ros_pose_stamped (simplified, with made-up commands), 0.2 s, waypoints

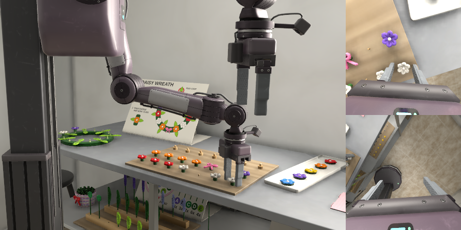R 393 -329 330, 0 0 -100, 0 -100 0, 110. L 470 64 28, 0 0 -100, 33 -94 0, 50. Base. Camera 185 -999 434, 9 98 -18, 100 -9 1
right_pose: {position: {x: 0.3929, y: -0.3289, z: 0.3305}, orientation: {x: -1.000, y: 0.000, z: 0.001, w: 0.001}}
right_gripper: {position: 0.1100}
left_pose: {position: {x: 0.4702, y: 0.0636, z: 0.0284}, orientation: {x: -0.985, y: -0.170, z: 0.002, w: 0.001}}
left_gripper: {position: 0.0497}
base: {forward: 0.0000, left: 0.0000, turn_left: 0.000}

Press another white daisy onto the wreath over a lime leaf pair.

right_pose: {position: {x: 0.3929, y: -0.3290, z: 0.3304}, orientation: {x: -1.000, y: 0.000, z: 0.000, w: 0.000}}
left_pose: {position: {x: 0.4701, y: 0.0638, z: 0.0273}, orientation: {x: -0.986, y: -0.170, z: 0.001, w: 0.001}}
